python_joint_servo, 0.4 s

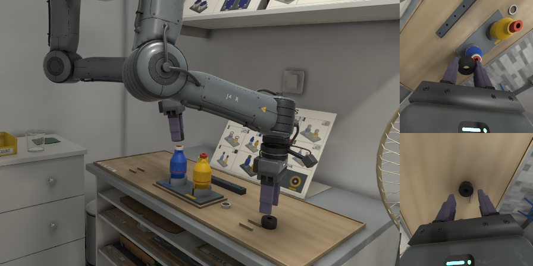R joints -18 7 18 95 -47 -74 -79, 285 -342 67, 0 0 -100, -94 -34 0, 52. L joints -7 5 -54 107 73 -87 108, 281 20 173, 11 -13 -99, -79 -62 -1, 37. Torso joints 705. Base. Camera -390 -792 398, 67 71 -20, 73 -68 6
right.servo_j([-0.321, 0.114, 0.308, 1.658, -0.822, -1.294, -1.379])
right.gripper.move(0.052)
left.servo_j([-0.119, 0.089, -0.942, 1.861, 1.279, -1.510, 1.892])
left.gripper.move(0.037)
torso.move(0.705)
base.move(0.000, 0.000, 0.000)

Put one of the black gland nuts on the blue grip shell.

right.servo_j([-0.317, 0.134, 0.302, 1.642, -0.834, -1.277, -1.402])
left.servo_j([-0.026, 0.150, -1.139, 1.871, 1.307, -1.536, 2.247])
left.gripper.move(0.000)
